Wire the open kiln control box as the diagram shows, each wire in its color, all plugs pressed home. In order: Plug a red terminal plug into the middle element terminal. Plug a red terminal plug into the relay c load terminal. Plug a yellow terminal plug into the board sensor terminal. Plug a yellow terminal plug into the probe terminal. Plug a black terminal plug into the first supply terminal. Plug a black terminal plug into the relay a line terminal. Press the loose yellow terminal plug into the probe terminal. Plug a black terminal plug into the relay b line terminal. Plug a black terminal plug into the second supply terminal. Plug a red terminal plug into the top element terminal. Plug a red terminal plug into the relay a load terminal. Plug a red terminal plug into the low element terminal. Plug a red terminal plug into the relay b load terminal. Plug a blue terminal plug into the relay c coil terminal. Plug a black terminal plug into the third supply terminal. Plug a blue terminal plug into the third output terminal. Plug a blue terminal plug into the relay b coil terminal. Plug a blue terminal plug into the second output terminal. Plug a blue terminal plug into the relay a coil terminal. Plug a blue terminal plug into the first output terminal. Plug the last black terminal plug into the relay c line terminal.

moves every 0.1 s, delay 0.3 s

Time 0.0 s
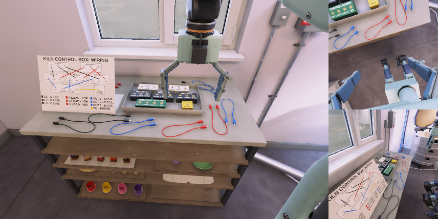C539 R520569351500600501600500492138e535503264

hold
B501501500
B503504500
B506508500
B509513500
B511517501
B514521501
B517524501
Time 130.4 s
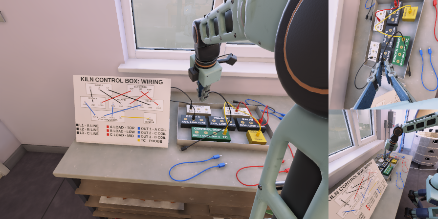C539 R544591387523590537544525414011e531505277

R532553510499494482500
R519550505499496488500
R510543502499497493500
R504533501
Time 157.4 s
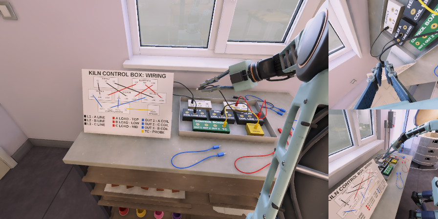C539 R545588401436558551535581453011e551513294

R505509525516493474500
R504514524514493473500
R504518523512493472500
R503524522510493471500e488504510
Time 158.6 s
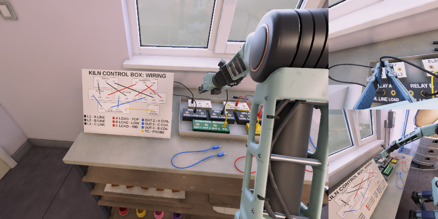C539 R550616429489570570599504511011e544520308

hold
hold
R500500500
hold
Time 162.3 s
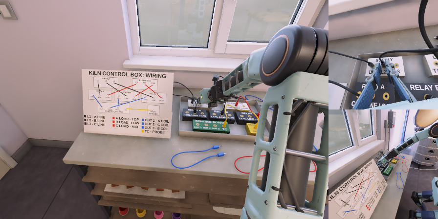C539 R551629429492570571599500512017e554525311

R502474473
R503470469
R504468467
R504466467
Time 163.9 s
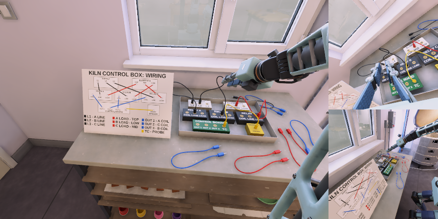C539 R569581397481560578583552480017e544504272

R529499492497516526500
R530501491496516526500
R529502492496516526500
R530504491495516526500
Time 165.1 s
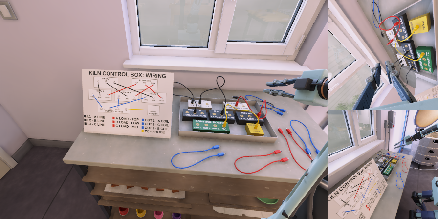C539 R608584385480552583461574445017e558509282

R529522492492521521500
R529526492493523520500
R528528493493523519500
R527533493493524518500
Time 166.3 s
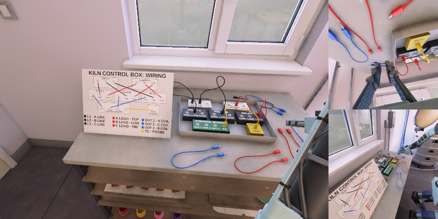C539 R640624377510566574401502512017e571522298

hold
hold
R500500506500499500509
R501502512
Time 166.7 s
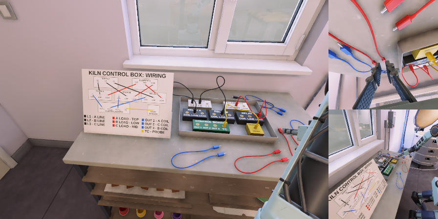C539 R642634377513567573402500518017e574526302

R502505514500498500500
R502507513
R501509510500498500500
R500509508
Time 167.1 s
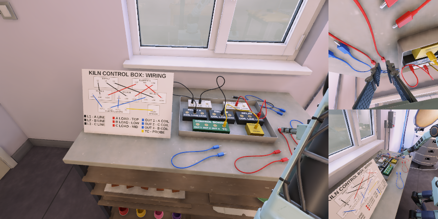C539 R642635380512567573401500516026e575528304

R501509504
R501508503
R501506502
R500504501
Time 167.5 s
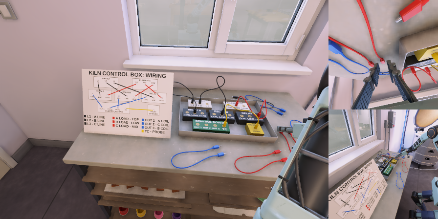C539 R642638384510567573401500514026e577530306

R500502500
hold
hold
R500502500
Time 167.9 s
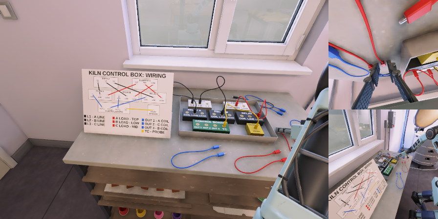C539 R642641385510567573401500514026e578532308

hold
R499503500
R500503500500500500500
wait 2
R500502500499500500490
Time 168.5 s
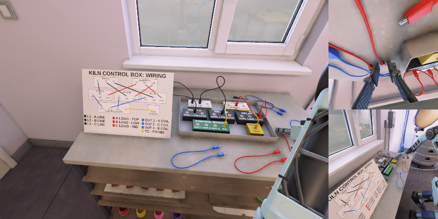C539 R643641385511567574401500514026e578532308

R499500500499500500490
R500500500500500500490
R500499500500500500479
R500499500
hold
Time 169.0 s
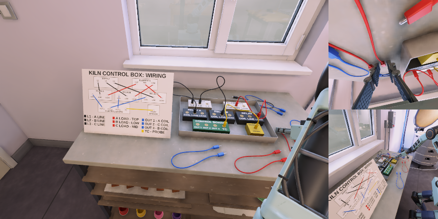C539 R642641385511567573401500514016e578532308

hold
hold
R500492500
R499482500
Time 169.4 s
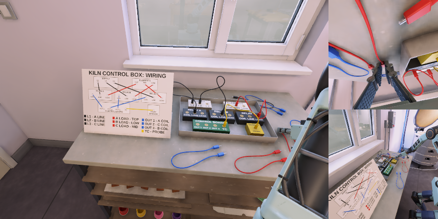C539 R642640385511567574401500514011e578532307

R498470501
R496460503500499500500
R492448507501494497500
R487442510502488494500
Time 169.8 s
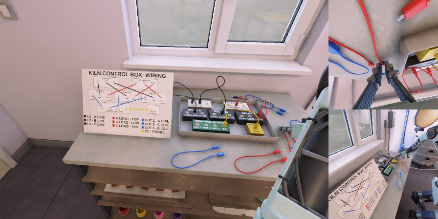C539 R642635385511567574401500514011e575528305

R484446513503481490500
R484454514504476486500
R483463515506474484500
R482469515507474482500
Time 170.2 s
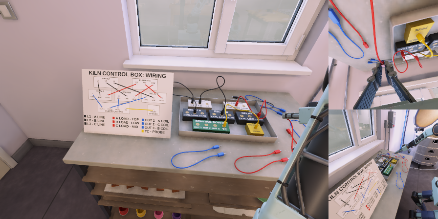C539 R638613388506565576400507502011e568520298

R481475515508475480500
R481479515508476480500
R482483515507477480500e499501503
R482486515507478478500
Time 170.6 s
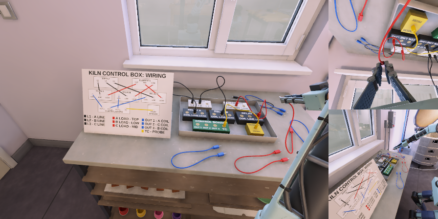C539 R631599394493560580409529471011e568519296

R482489515508479477500
R482490515509480477500
R482493514508480476500
R482495514507481475500
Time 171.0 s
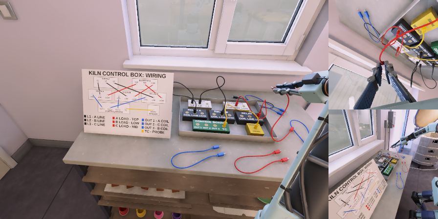C539 R622590401483554582443562447011e568519296

R482497514506481475500
R482500514506482475500
R482502514506482474500
R482503513505483474500
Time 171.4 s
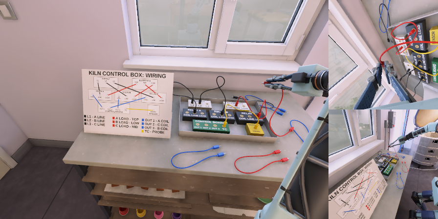C539 R614587407478552582486582444011e566519297

R483505513504483473500
R484508513504483473500
R484510513503483474500
R484512512502482473500
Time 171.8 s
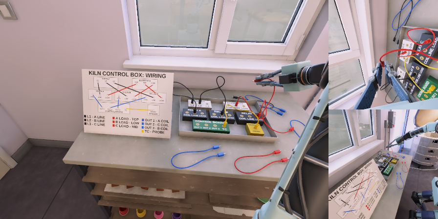C539 R606588413477555580533582453011e564519299

R484515512501482473500
R485518511500483474500
R485522511500483473500
R486526510499483473500
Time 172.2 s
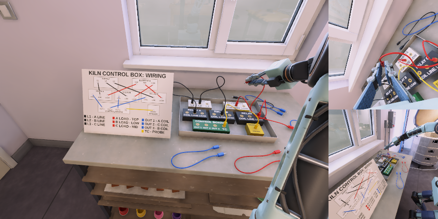C539 R600592418479560577569565468011e562519301

R487533510497482473500e489508515
R489539509497483475500e491510518
R491541507497487480500
R494539503498491486500
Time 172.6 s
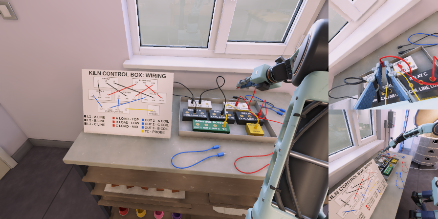C539 R593603423486568572596527493011e558522307

R497531501499495493500
R500522500
R500512500
hold
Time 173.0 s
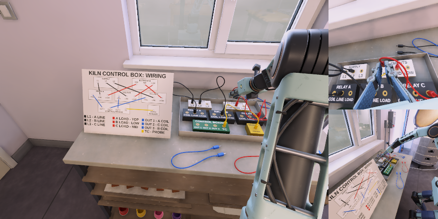C539 R590619426492574567600502509011e557526312

hold
hold
hold
hold
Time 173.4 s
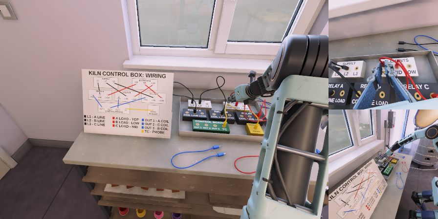C539 R590625426493574567599500511011e558528313

R501502500
R502504500
R502505500
R501505500
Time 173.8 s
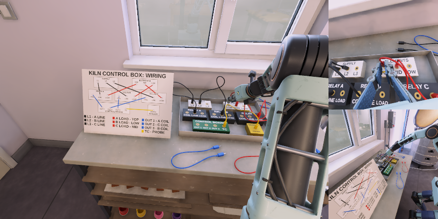C539 R590625426493574567599500511011e559528313

R500505500
R500504500
R500504500
R500504500
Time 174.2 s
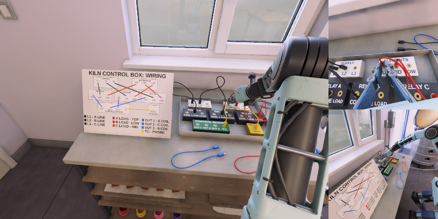C539 R590627426492574567599500511011e559528314

hold
hold
R500506499
R500509500
